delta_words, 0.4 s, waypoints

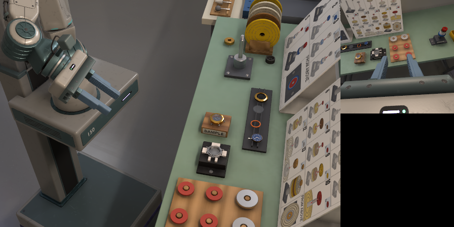R -148 629 707, 78 59 -22, -30 4 -95, 42. Camera 1823, -1 69 73, 100 2 0

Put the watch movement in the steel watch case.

R right 134 down 64 near 1 tipaway 1 cw 10 tipleft 3
